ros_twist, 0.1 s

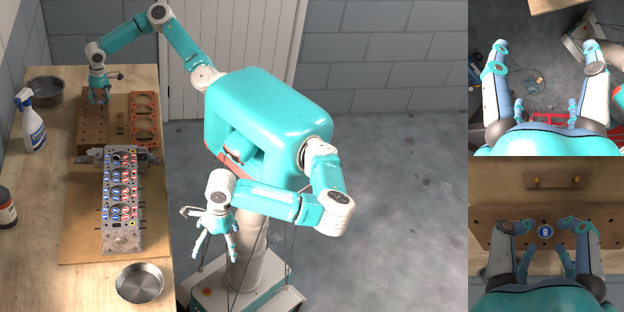R 267 -677 130, 1 0 -100, 98 20 1, 49, tips 0 -31 123, 31 0 123, 0 31 123, -31 0 123. L 460 277 311, 0 0 -100, 0 -100 0, 126, tips 0 73 123, 73 0 123, 0 -73 123, -73 0 123. Base. Camera 1070 910 1441, -52 -52 -68, -75 66 8

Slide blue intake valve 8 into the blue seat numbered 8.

right_twist: {linear: {x: 0.003, y: -0.003, z: -0.066}, angular: {x: 0.00, y: 0.00, z: 0.00}}
right_gripper: {position: 0.039}
right_thumb: {thumb_x: 0.000, thumb_y: 0.000, thumb_z: 0.000}
right_index: {index_x: 0.000, index_y: 0.000, index_z: 0.000}
right_middle: {middle_x: 0.000, middle_y: 0.000, middle_z: 0.000}
right_ring: {ring_x: 0.000, ring_y: 0.000, ring_z: 0.000}
left_twist: {linear: {x: 0.000, y: 0.000, z: 0.000}, angular: {x: 0.00, y: 0.00, z: 0.00}}
left_gripper: {position: 0.126}
left_thumb: {thumb_x: 0.000, thumb_y: 0.000, thumb_z: 0.000}
left_index: {index_x: 0.000, index_y: 0.000, index_z: 0.000}
left_middle: {middle_x: 0.000, middle_y: 0.000, middle_z: 0.000}
left_ring: {ring_x: 0.000, ring_y: 0.000, ring_z: 0.000}
cmd_vel: {linear: {x: 0.000, y: 0.000}, angular: {z: 0.00}}
